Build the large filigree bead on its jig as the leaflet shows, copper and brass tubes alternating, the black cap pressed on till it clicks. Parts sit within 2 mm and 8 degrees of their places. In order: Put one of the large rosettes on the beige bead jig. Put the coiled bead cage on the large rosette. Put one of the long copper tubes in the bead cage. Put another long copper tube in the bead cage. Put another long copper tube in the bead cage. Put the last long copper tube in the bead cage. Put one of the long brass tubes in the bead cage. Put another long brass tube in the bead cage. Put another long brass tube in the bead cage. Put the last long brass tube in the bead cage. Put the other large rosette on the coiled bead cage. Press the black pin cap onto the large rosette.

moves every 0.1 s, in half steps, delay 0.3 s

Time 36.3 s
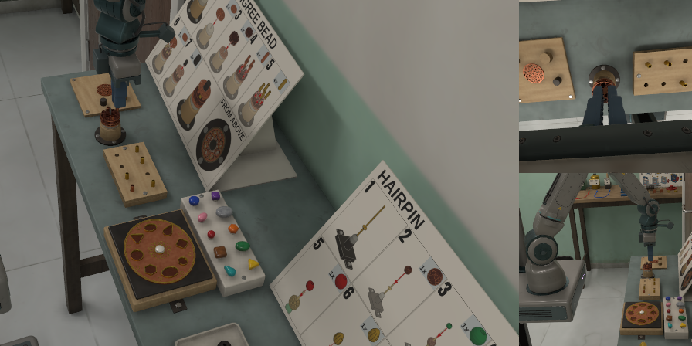C545 R463727514500600500543500409006e434603463

hold
R500506500
R501514498
R501518498
R500518500
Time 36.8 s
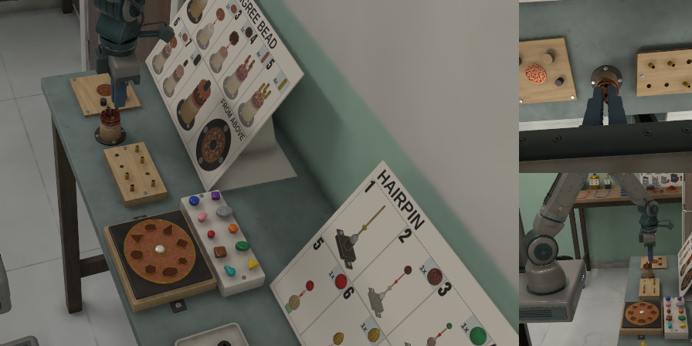C545 R464728515500600500542500409006e434603464

R500516500
R500516500
R500510500
hold
hold
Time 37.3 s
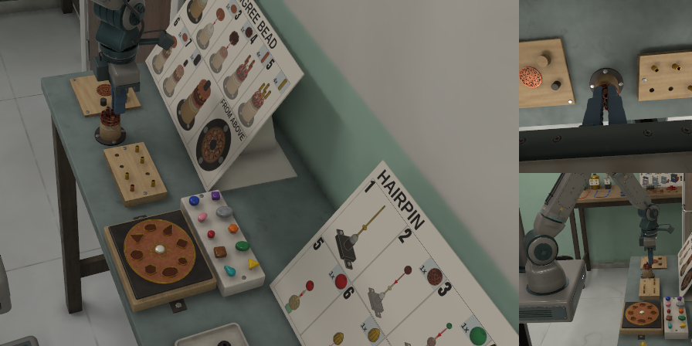C545 R464732515500600500543500409006e436605466

R500500500500500500510
R500500500500500500505
hold
hold
hold
hold
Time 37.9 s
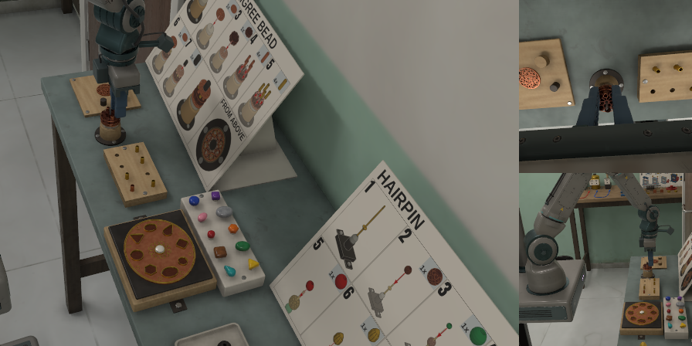C545 R464733515500600500543500409012e436606467

R500486500
R502474494500500500505
R508470471
R514476446
R521488421
R525500407
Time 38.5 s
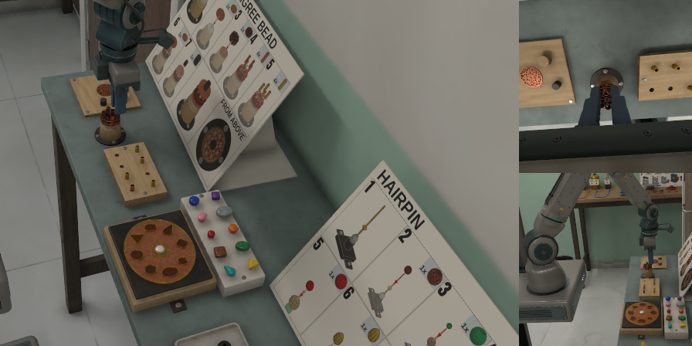C545 R464731515500600500543500410012e435605465

R525510401
R525516399
R526522401
R525528407
R519538426
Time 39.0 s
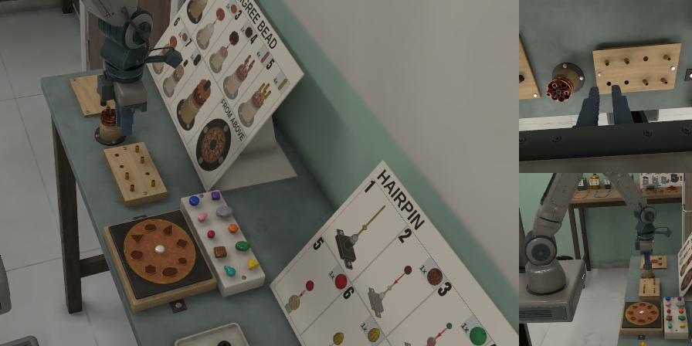C545 R469728494500600500543500410016e436599453

R513544449
R507538475
R502528492
R499514498
hold
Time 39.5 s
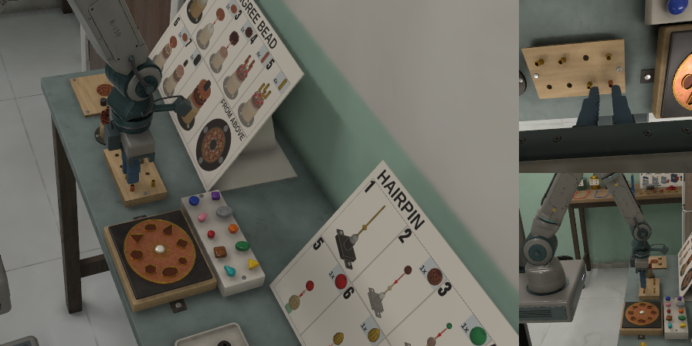C545 R475737474499600500543501409016e443600447

R500500500
hold
hold
hold
R500500500500500500491
hold
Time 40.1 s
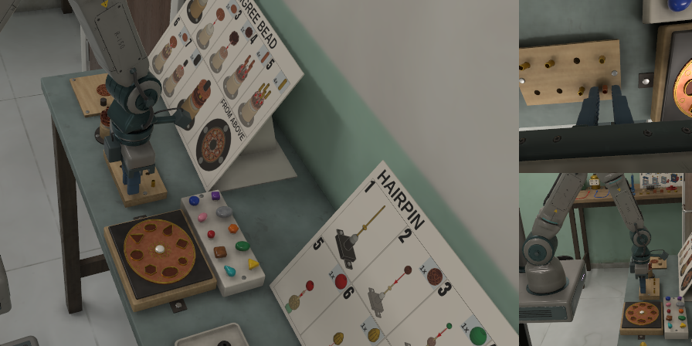C545 R475740472500600500543500410016e446602449

hold
R500500500500500500497
hold
hold
R500500500500500500507
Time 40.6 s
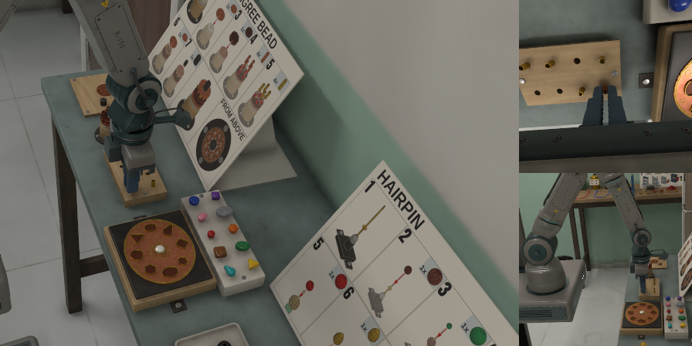C545 R475740472500600500543500410005e446602449

hold
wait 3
R500486500
R499470504
R489454524
R476448547
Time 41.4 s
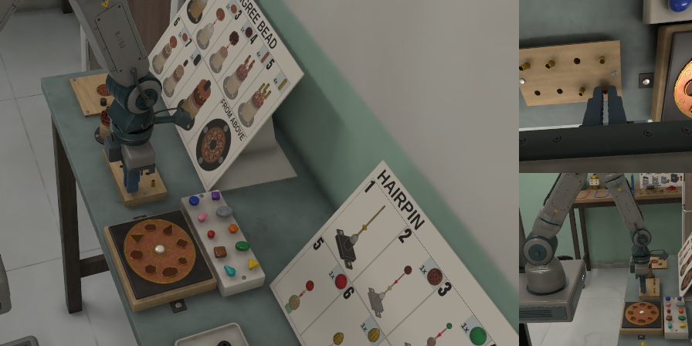C545 R475741472500600500543500410006e446602449

R465454571
R458464586
R458474594
R456482595
R454490593
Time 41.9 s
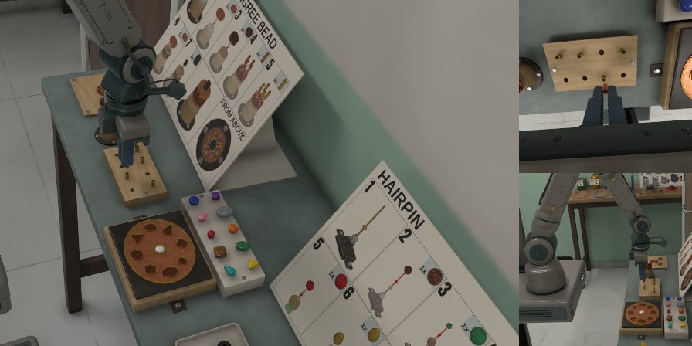C545 R472731479500600500543500410006e436597448

R457496590
R468506568
R479514542
R493512519
R498504506
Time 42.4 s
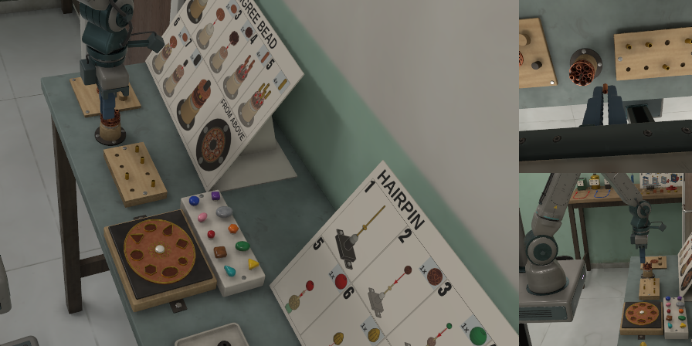C545 R459725506500600500542500409006e430599458

hold
hold
hold
R500508500
R501514498
R501518498
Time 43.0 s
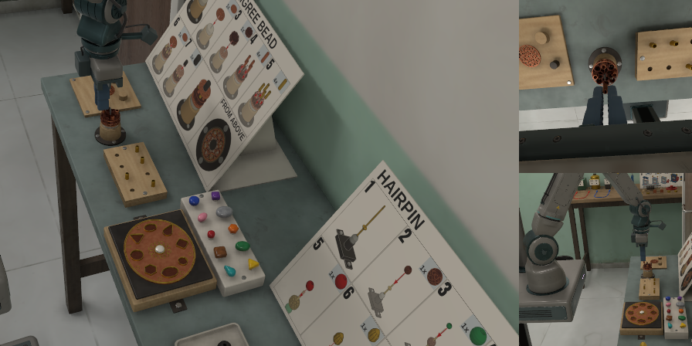C545 R456727511500600500543500409006e430601462

R500516500
R500518500
R500516500
R500510500
hold
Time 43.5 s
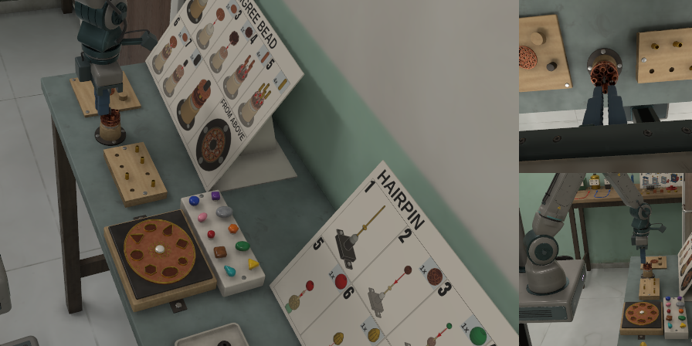C545 R456730511500600500543500409006e431602464

hold
R501500498500500500510
R501500498500500500505
hold
hold
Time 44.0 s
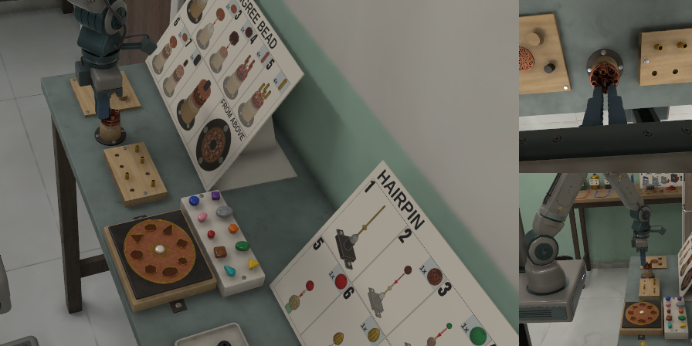C545 R456733511500600500543500410006e432603465

hold
hold
R500486500
R505472497500500500505
R527470485
R551482467
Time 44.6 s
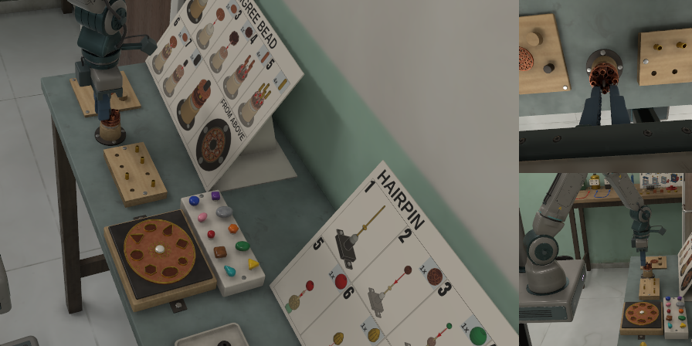C545 R456733511500600500543500410011e432603465

R574504455
R579526450
R564546458
R544554471
R520546487
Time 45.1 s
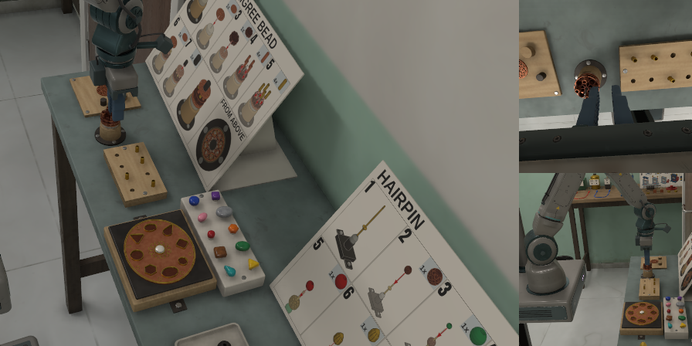C545 R466729505500600500543500410016e435601460

R506532495
R500516500
hold
hold
hold
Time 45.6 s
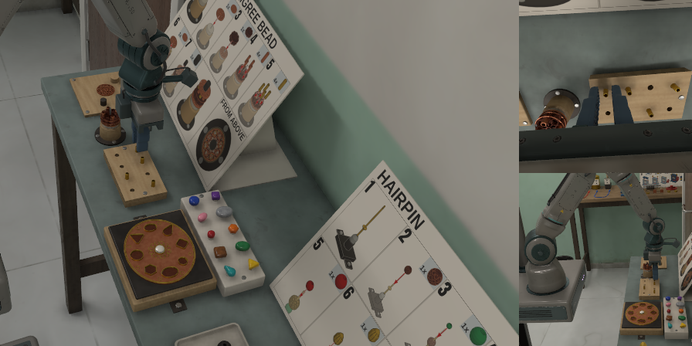C545 R476740499499600500543500409016e445608462

hold
R500500500500500500491
hold
hold
R500500500500500500497
hold
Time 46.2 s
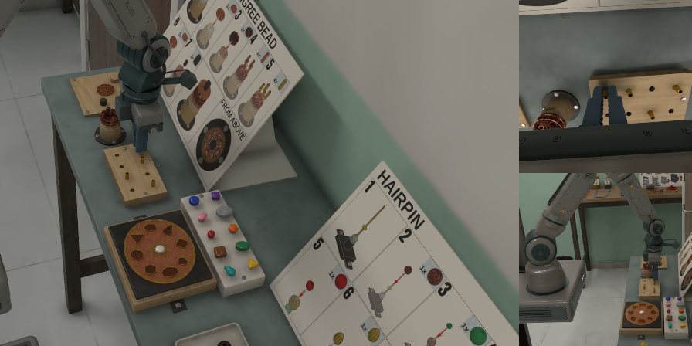C545 R476740499500600500543500410006e445608462

hold
R500500500500500500507
hold
hold
hold
hold
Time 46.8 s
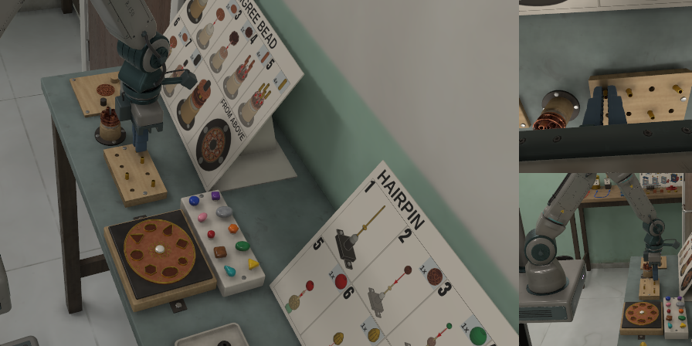C545 R476740499500600500543500409005e445608462

R500486500
R498468501
R488448511
R476438526
R459442547
R449458560
R456486552
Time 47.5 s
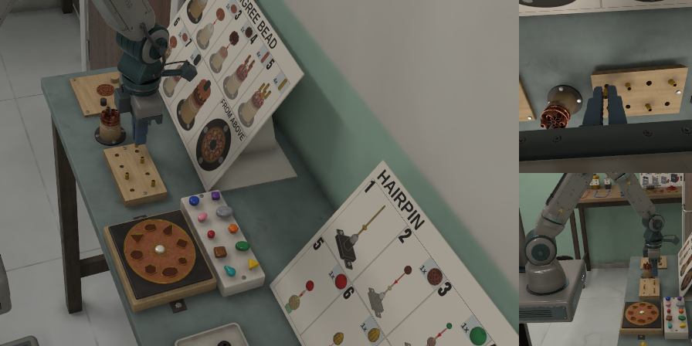C545 R475736499500600500542500409006e442605460

R472508533
R488512513
R497506503
hold
hold
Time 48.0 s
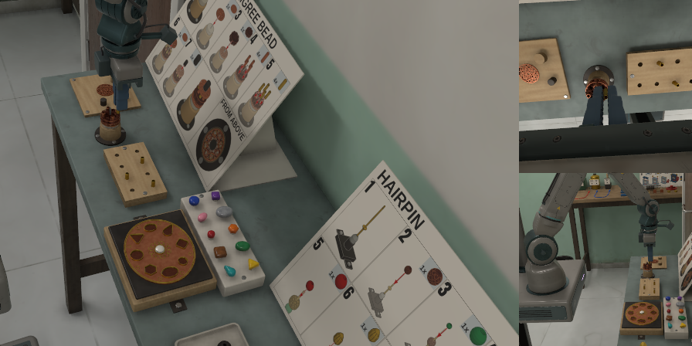C545 R465727512500600500543500410006e434602462

R500508500
R500516500
R500520500
R500518500
R501512498
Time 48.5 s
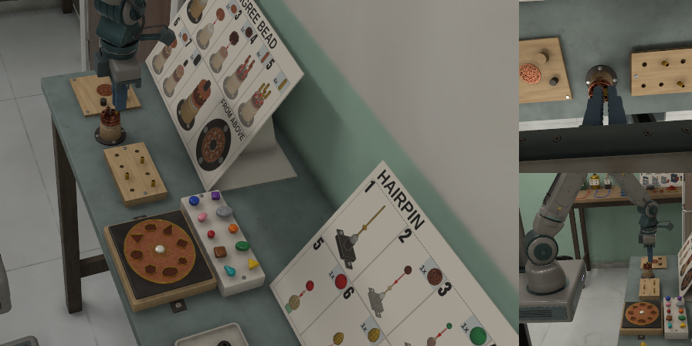C545 R464728512500600500543500409006e434603463

hold
hold
hold
R500500500500500500510
R500500500500500500505
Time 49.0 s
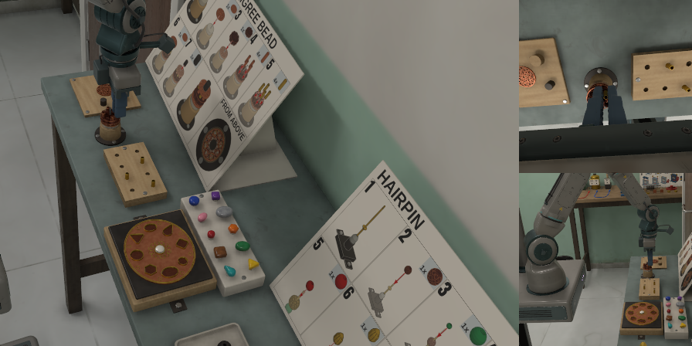C545 R464732512500600500543500409006e435605465

hold
hold
hold
hold
R500484500
